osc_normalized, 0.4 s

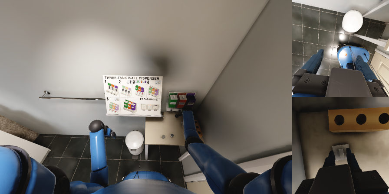R 586 -380 57, 4 -27 -96, -99 -15 0, 35. L 382 300 166, 10 0 -99, 0 -100 0, 94. Base. Camera 110 2 925, 68 2 -74, 3 -100 0

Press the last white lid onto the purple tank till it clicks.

[0.001, 0.000, -0.067, 0.000, 0.000, -0.016, 0.26, 0.000, 0.000, 0.000, 0.000, 0.000, 0.000, -1.00, 0.000, 0.000, 0.000]
